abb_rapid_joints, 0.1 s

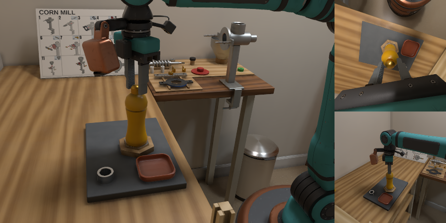R joints -3 2 88 0 90 -34, 677 28 194, -1 0 -100, -59 80 0, 36. Camera 697 670 454, -13 -88 -45, -99 13 4
MoveAbsJ [-2.6,2.1,87.6,0.1,90.4,-33.9], vmax, fine, tool0;
g_MoveTo 36.4;

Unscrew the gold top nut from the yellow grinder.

MoveAbsJ [-2.6,1.9,87.8,-0.1,90.0,-0.9], vmax, fine, tool0;
